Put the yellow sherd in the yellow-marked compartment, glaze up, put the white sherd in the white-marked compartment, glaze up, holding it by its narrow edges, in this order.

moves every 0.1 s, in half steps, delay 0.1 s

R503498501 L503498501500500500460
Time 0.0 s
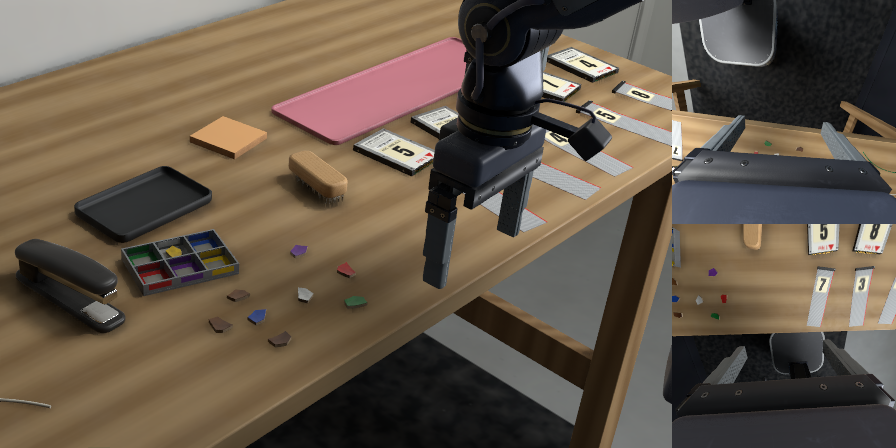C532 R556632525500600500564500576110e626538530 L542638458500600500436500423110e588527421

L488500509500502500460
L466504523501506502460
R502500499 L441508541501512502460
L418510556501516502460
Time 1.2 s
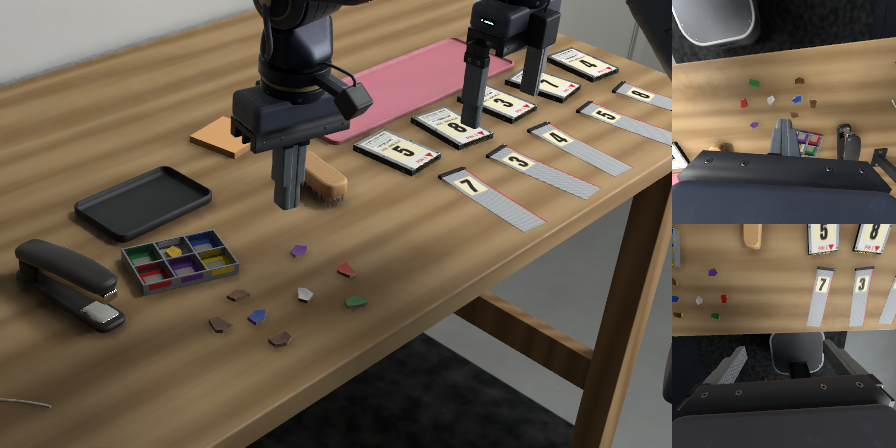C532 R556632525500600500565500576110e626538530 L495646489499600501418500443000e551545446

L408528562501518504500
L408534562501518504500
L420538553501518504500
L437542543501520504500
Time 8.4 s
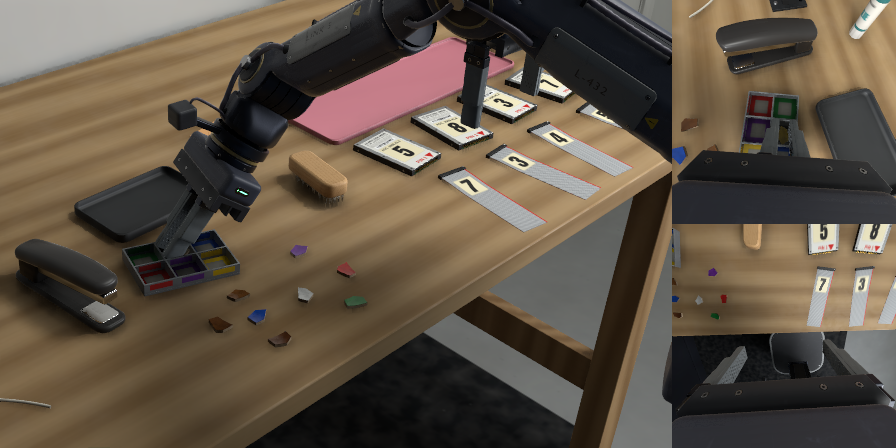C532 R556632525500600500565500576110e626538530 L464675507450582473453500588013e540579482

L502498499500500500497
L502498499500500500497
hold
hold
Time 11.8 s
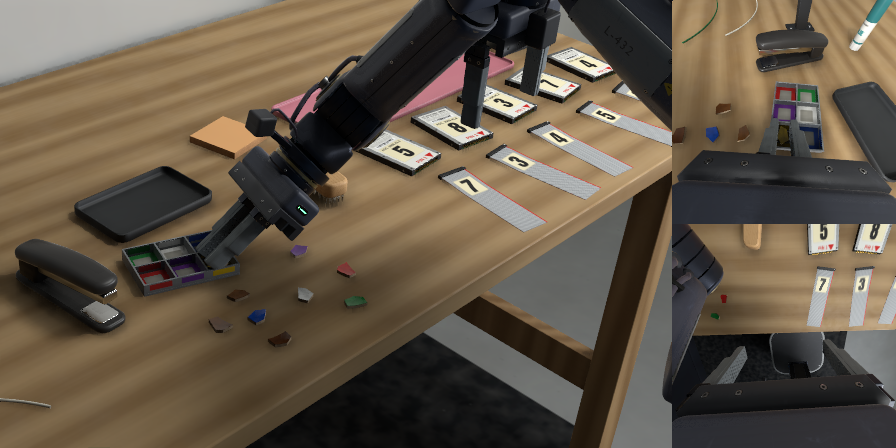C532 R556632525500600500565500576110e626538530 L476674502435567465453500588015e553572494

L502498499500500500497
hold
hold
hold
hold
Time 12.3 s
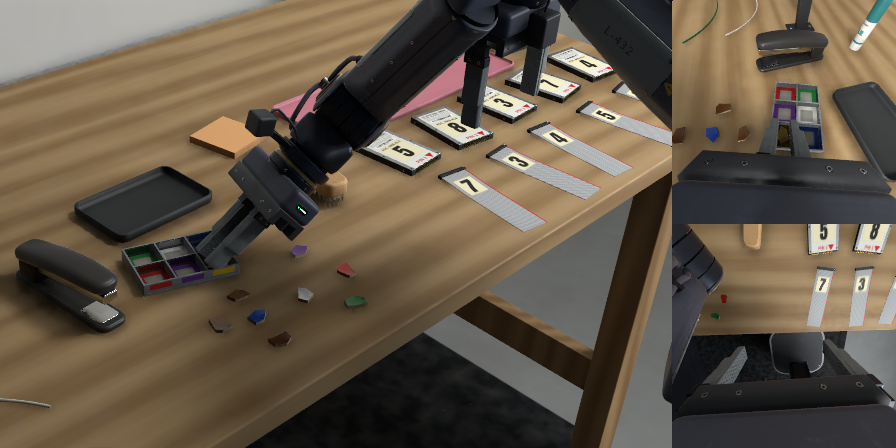C532 R556632525500600500565500576110e626538530 L476674502435567465453500588012e553572494

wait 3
L500492500
L499484498
L497474497
L499466496
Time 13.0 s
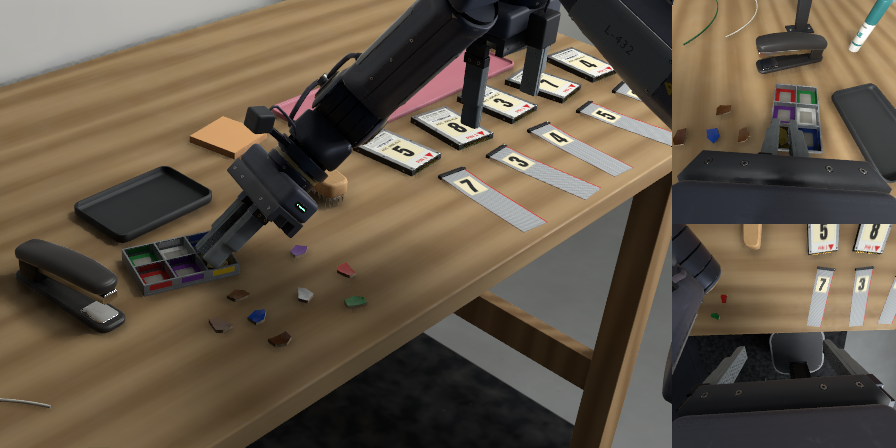C532 R556632525500600500565500576110e626538530 L476673502435567465453500588012e553571494

L509464495509488497500
L520468490522474490514
L538474482529462485500
L553478476532454482500
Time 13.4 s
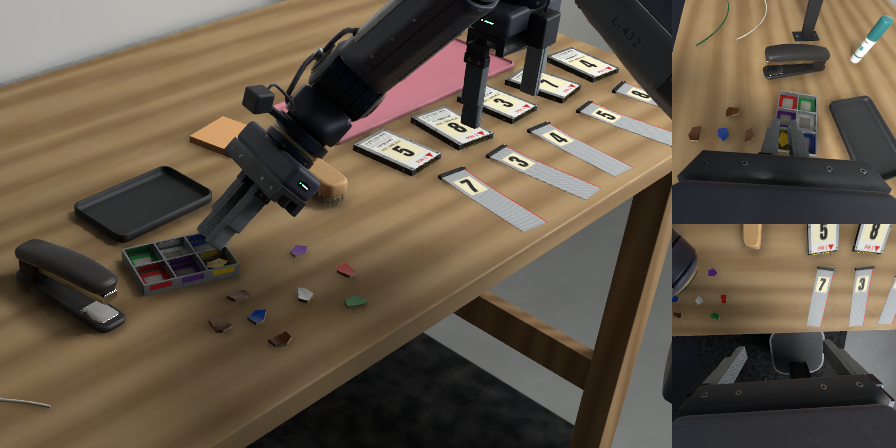C532 R556632525500600500565500576110e626538530 L477666501440572465445495583012e552565488

L568484470529450481500
L575494466526446479500
L575504468522444479500
L572510469519444478500
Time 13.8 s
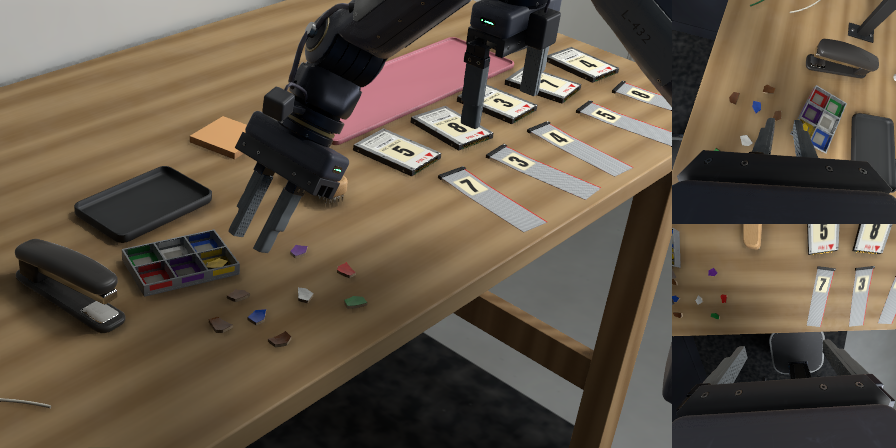C532 R556632525500600500565500576110e626538530 L490663495464586465418489557026e551557478

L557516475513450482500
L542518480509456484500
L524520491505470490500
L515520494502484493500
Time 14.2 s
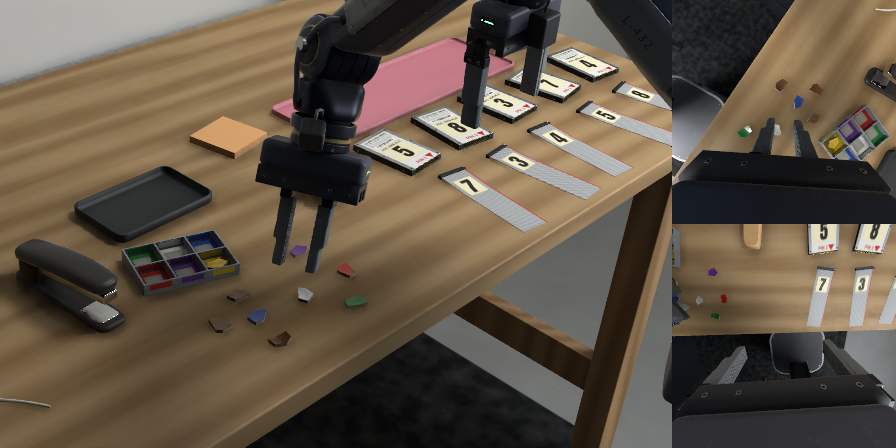C532 R556632525500600500565500576110e626538530 L502667489491594466402498519026e548557471

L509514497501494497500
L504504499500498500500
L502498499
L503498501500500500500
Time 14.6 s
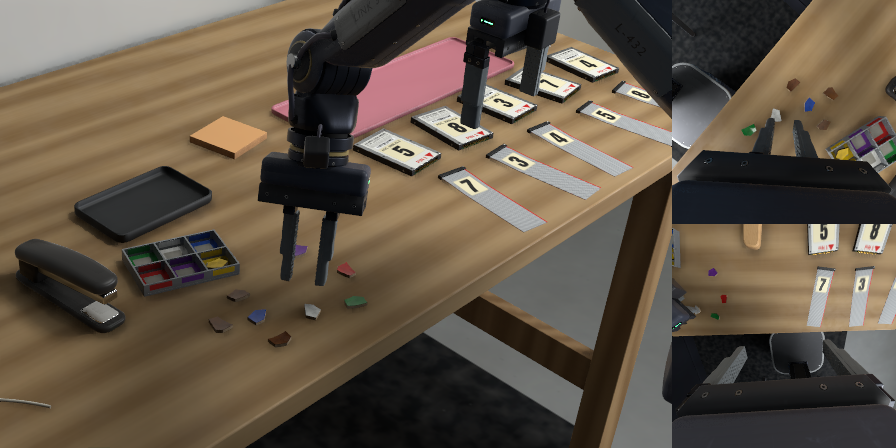C532 R556632525500600500565500576110e626538530 L503670489495594466401500514026e547558472

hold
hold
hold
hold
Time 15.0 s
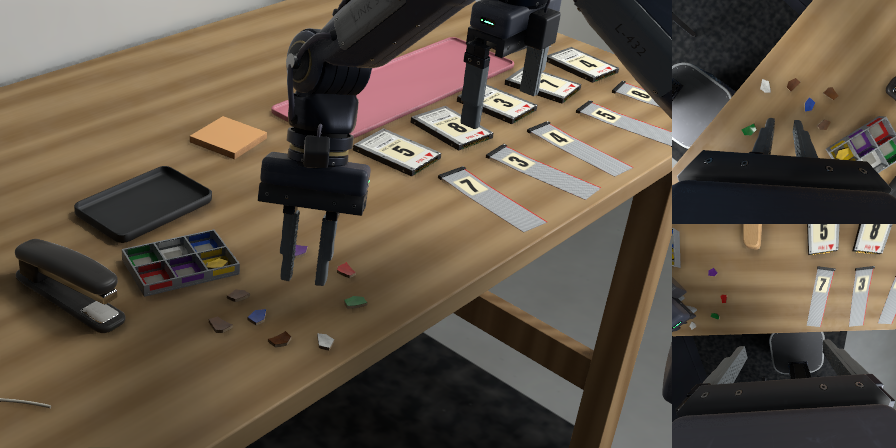C532 R556632525500600500564500576110e626538530 L504670489495594466401500514026e547558472

L506494483500498500500
L513492465500496500500
L520492445500496500500
L525496435500496500500
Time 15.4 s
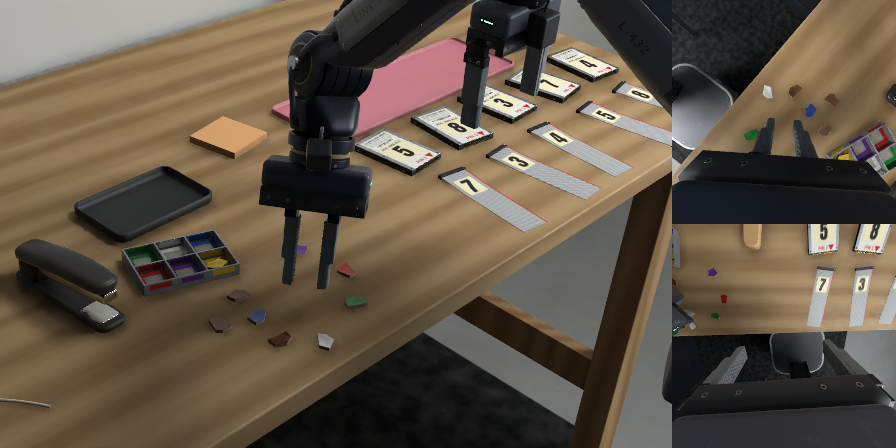C532 R556632525500600500565500576110e626538530 L504669485495594466401500513026e547556470

L524498438
L519500448500498500500
L514500463500498500500
L511502472500496500500
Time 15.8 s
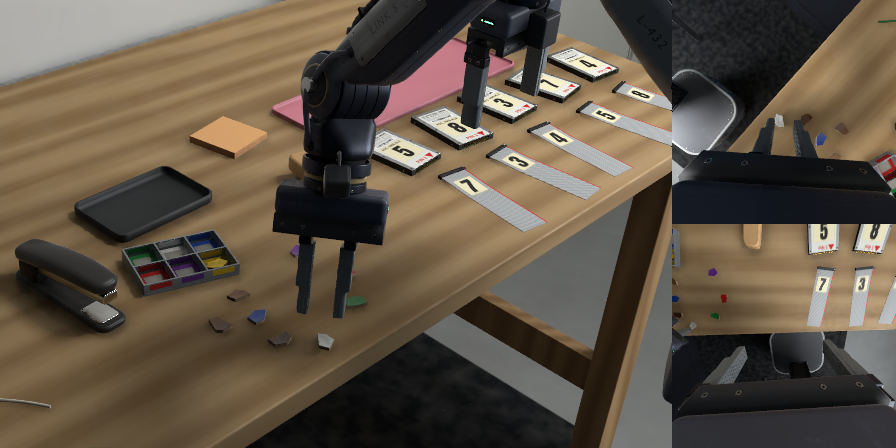C532 R556632525500600500565500576110e626538530 L509669473496594466401500511026e549551463

L508502486
L504500494
hold
hold
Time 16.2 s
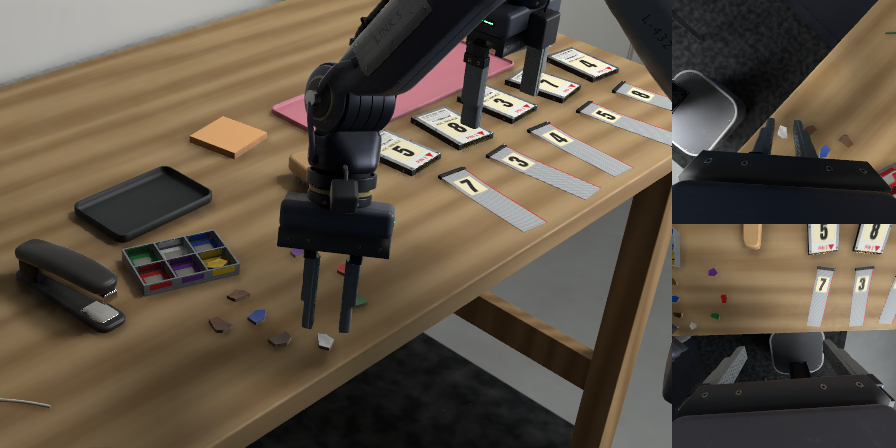C532 R556632525500600500565500576110e626538530 L510669469497594466400500509026e549550461

L503512501500500500492
L503528501
L503532501
L503524501
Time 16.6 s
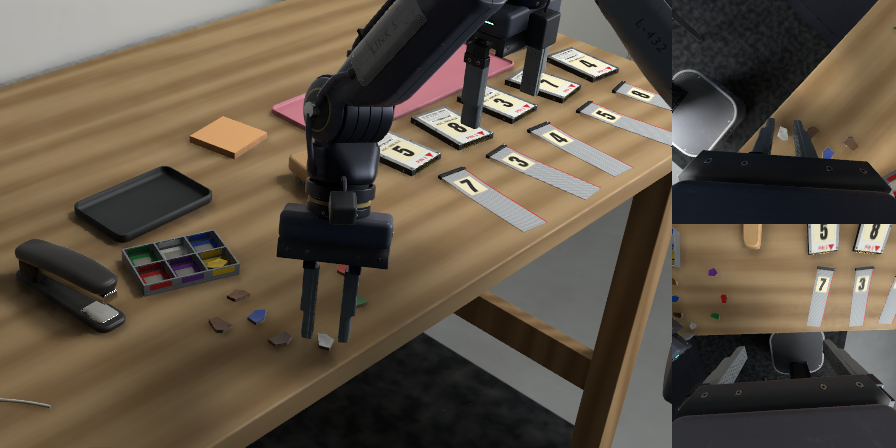C532 R556632525500600500564500576110e626538530 L510673469497594466400500509026e548552463

L503514501
L503508501
L502504499
hold
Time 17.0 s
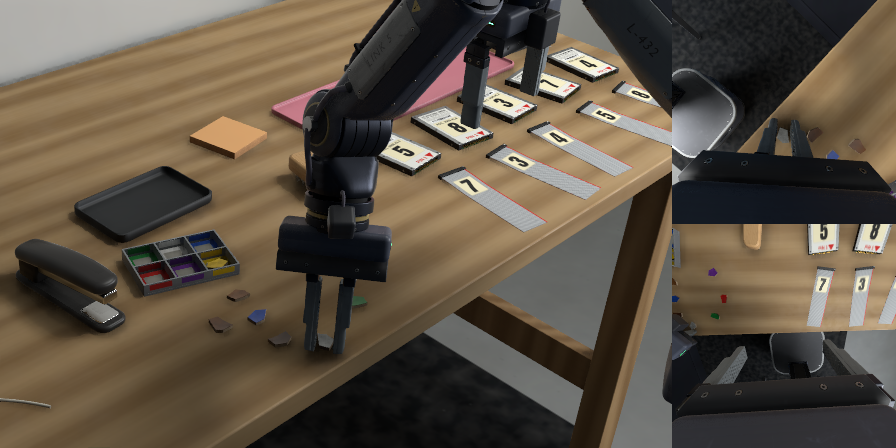C532 R556632525500600500565500576110e626538530 L510677469497594466400500509018e546555464

hold
L503498501498500501493
hold
hold
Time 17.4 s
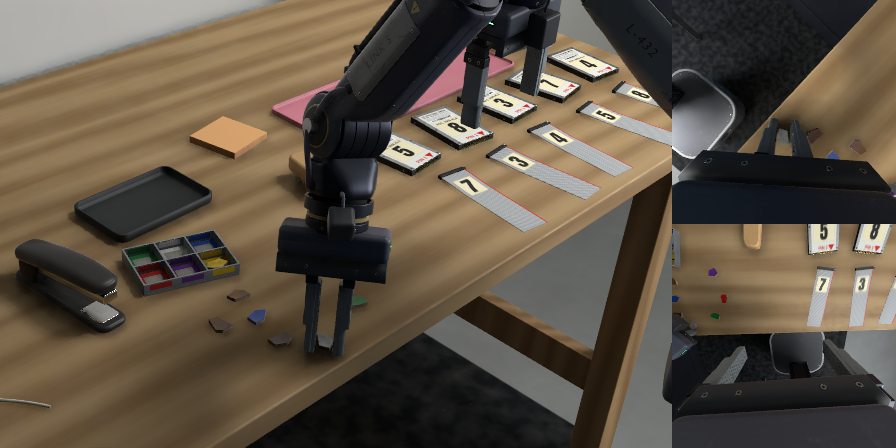C532 R556632525500600500565500576110e626538530 L510677469497594466400500509016e546555465

hold
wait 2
L504488500
L503476501
L492464507501510502500
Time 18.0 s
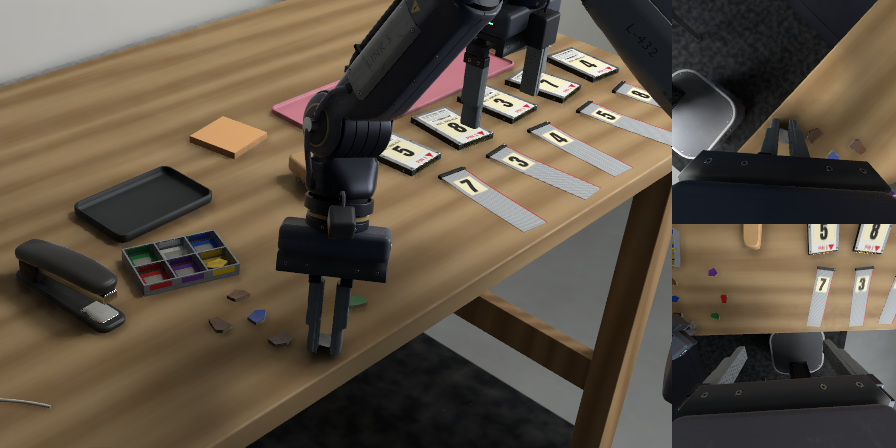C532 R556632525500600500565500576110e626538530 L510675469497594465400500509013e547554464

L479458518500524504500
L456456536498540507500
L434462552496548508500
L418470565495550508500
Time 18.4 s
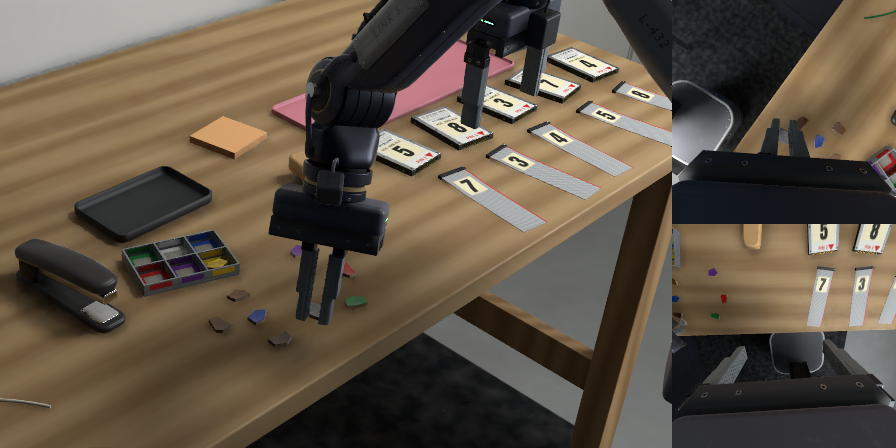C532 R556632525500600500565500576110e626538530 L505668473489594467403497525013e549551463

L414480568493546509500
L413488569491544510500
L411494571491544510500
L411502570488544509500
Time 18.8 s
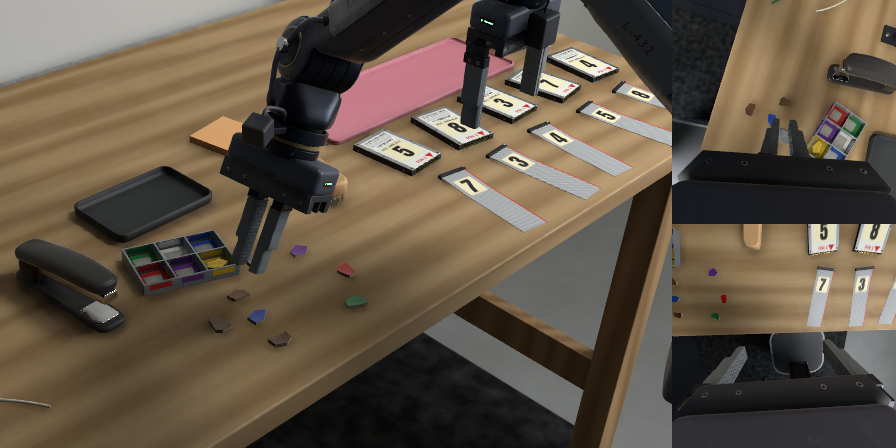C532 R556632525500600500564500576110e626538530 L484664489470590469421494561013e545559471

L416508566485546510500
L430514554485542510500
L447518541487536511500
L466522528490526508500
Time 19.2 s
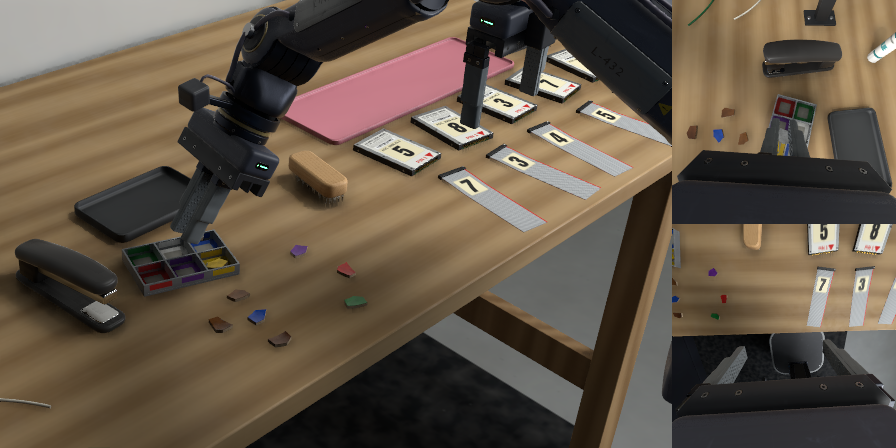C532 R556632525500600500565500576110e626538530 L468665501457585471441498581013e542569477

L480520516493516505500
L491512505
hold
L504500500501500502500
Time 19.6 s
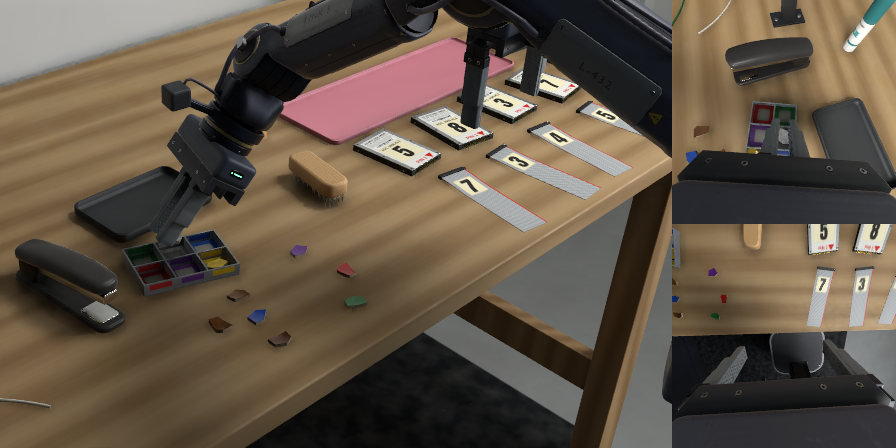C532 R556632525500600500565500576110e626538530 L462670506450582473453500588013e541575480

hold
hold
hold
L502500499
L503504501500502500500
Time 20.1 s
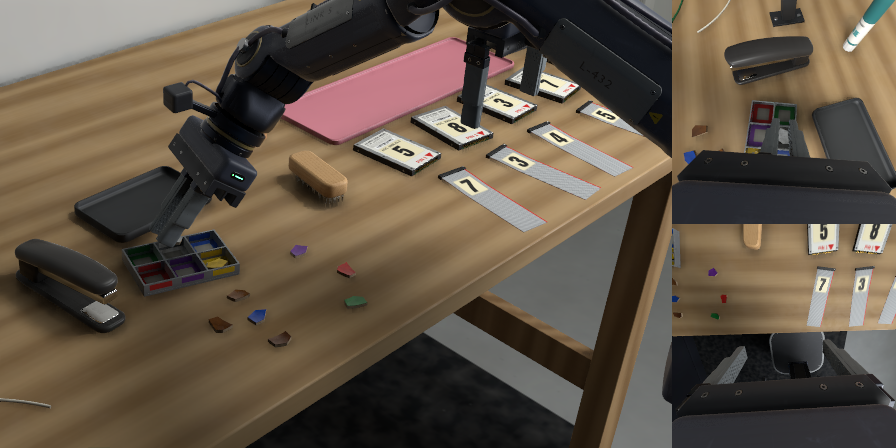C532 R556632525500600500565500576110e626538530 L463670506449582473453500588013e541575481

L503508501
L504510500
L504508500
L505508502
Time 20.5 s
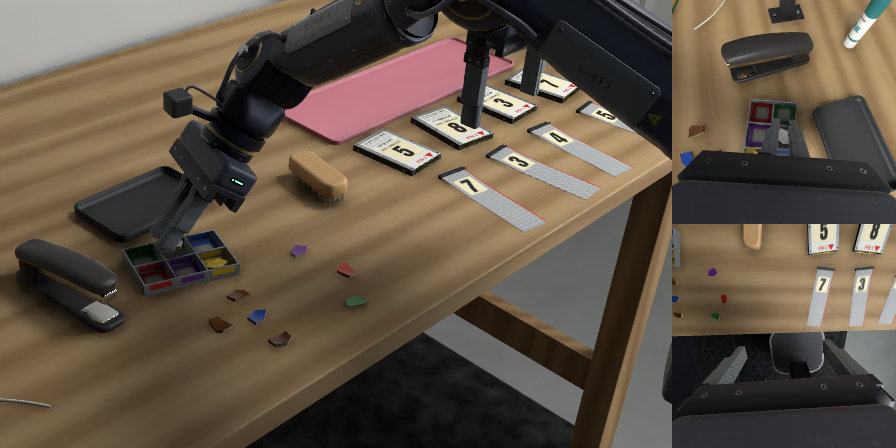C532 R556632525500600500565500576110e626538530 L463672506449582473453500589013e541576481

L505508502
L505508502
L504504500
L502502499500500500504
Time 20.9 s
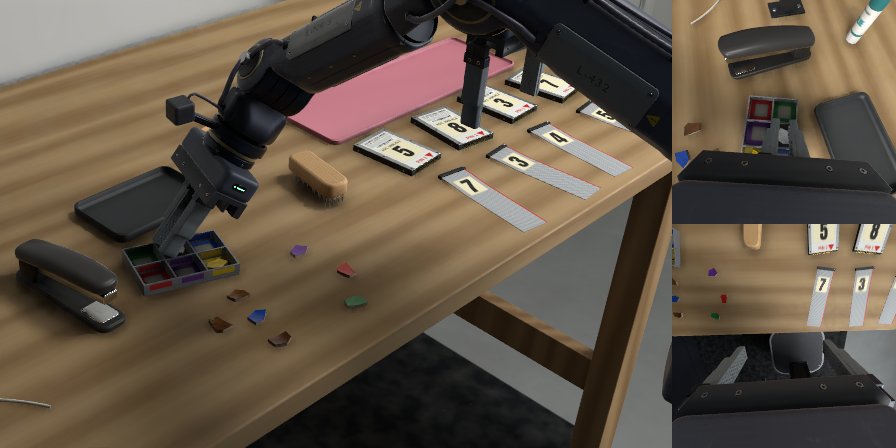C532 R556632525500600500565500576110e626538530 L463674506449582473453500589013e541577482

hold
hold
hold
L503496501501500502497
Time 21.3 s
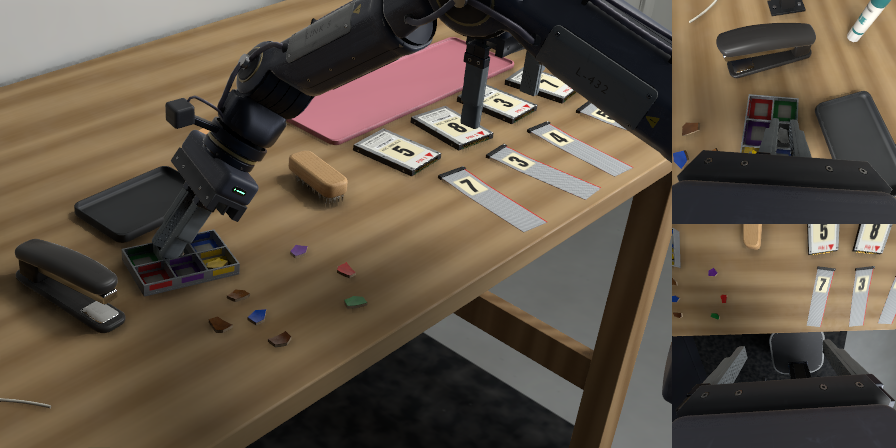C532 R556632525500600500565500576110e626538530 L463675506449582473453500589015e541578482

hold
hold
hold
hold
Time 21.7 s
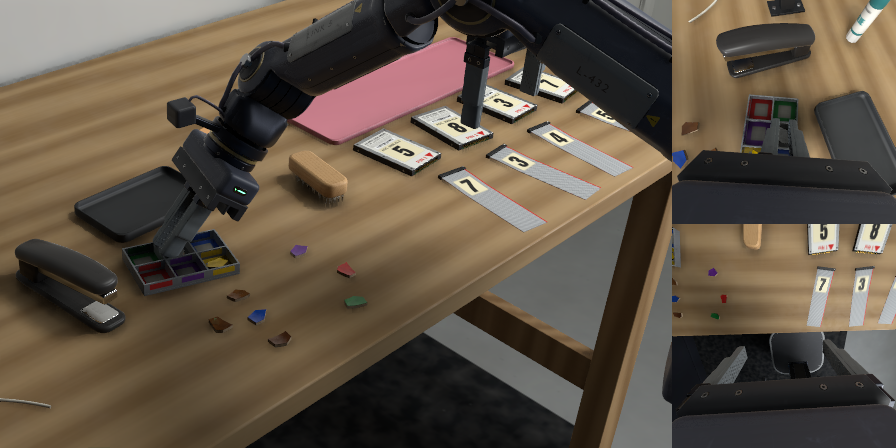C532 R556632525500600500565500576110e626538530 L463674506449582474453500589012e541578482

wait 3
L501492497
L499484496
L497474497
L499464498501500497500
L505444502505500490500
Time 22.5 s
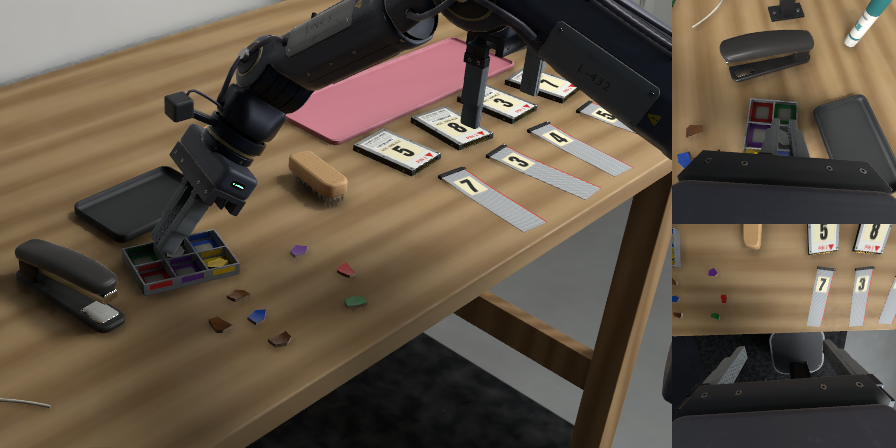C532 R556632525500600500565500576110e626538530 L463671506449582474454500589012e541575480

L515428505510500481538
L521424511512500476500
L528430513512500476500
L526444514508500482500
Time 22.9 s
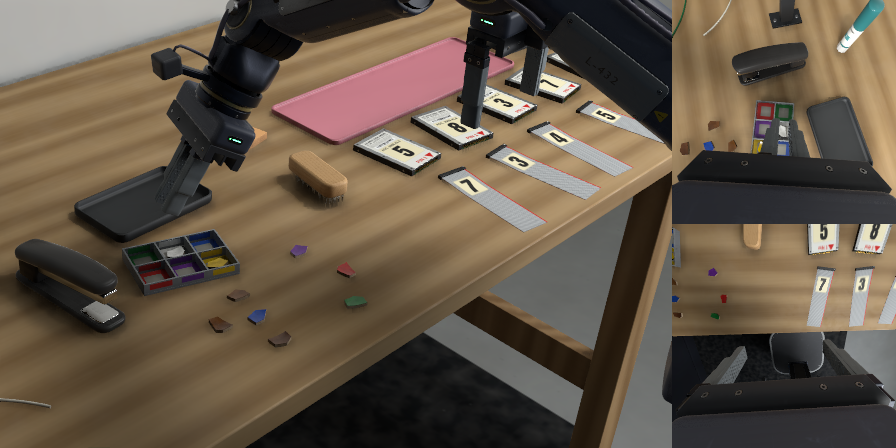C532 R556632525500600500565500576110e626538530 L465658507459589479453500589019e541568474

L523454511506500487500
L515476505
hold
hold
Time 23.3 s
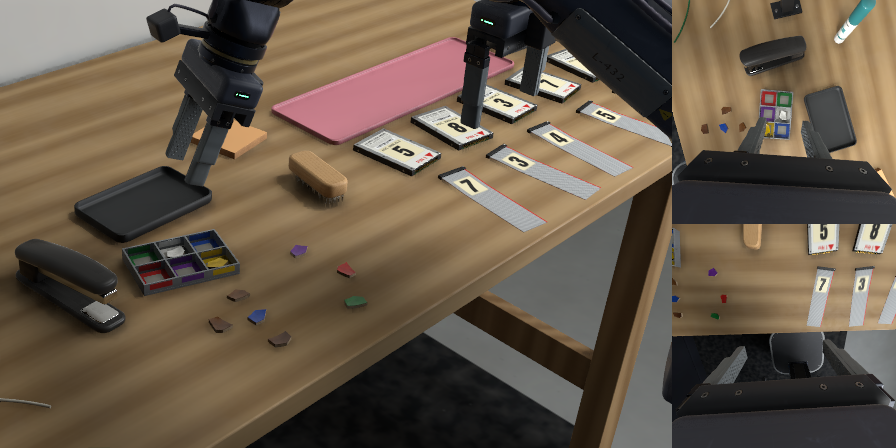C532 R556632525500600500565500576110e626538530 L469649509468593483454500589050e541564470

hold
L502496499
hold
hold
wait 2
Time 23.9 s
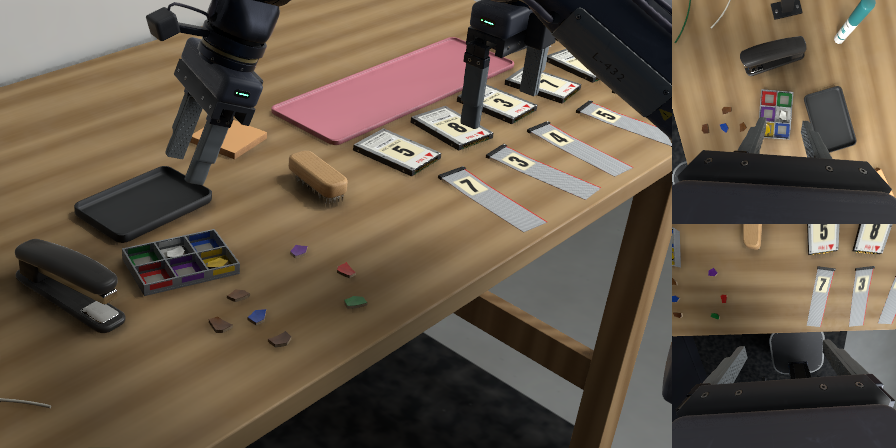C532 R556632525500600500564500576110e626538530 L469649509468593483454500589050e541564470

hold
hold
hold
hold
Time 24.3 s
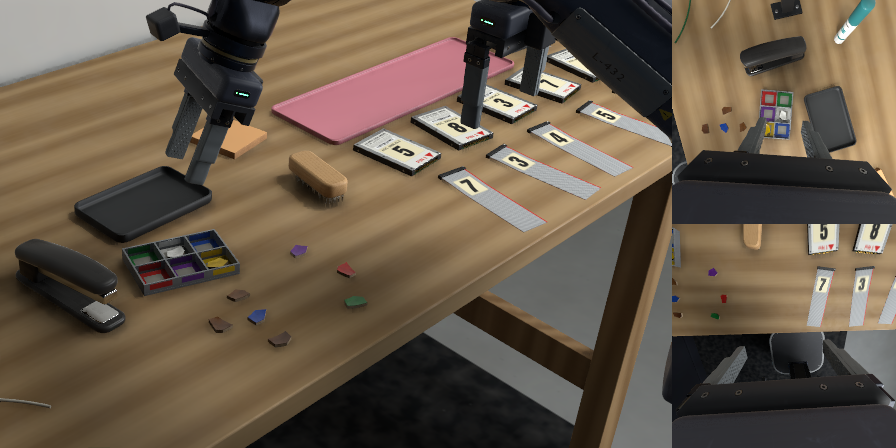C532 R556632525500600500565500576110e626538530 L469649509468593483454500589050e541564470

hold
hold
hold
hold
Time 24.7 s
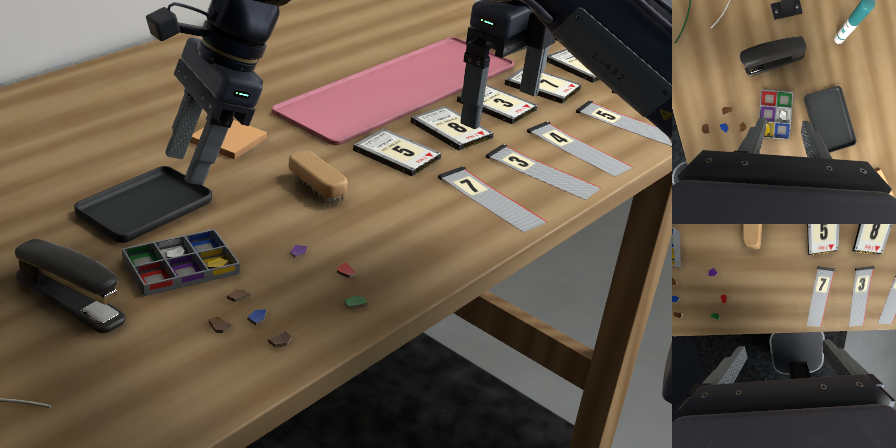C532 R556632525500600500565500576110e626538530 L469649509468593483454500589050e541564470

done
